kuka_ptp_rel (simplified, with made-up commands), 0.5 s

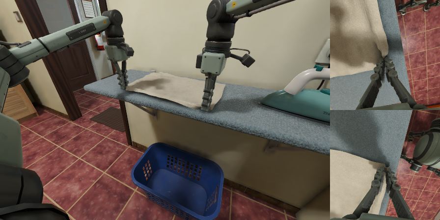R joints 130 -10 -121 67 -38 78 -35, 528 144 879, 0 0 -100, -100 -8 0, 6. L joints 116 74 -97 83 -85 108 -77, 504 512 879, 0 -1 -100, -100 -7 0, 2. Torso joints 208. Camera 141 49 1090, 71 47 -52, 55 -83 0

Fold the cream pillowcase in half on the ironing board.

R: PTP_REL {A1 2.97, A2 1.64, A3 2.14, A4 0.35, A5 0.80, A6 3.28, A7 -0.03}
R: GRIP(7.0)
L: PTP_REL {A1 3.04, A2 -0.07, A3 2.52, A4 1.18, A5 0.49, A6 5.02, A7 2.16}
L: GRIP(4.3)
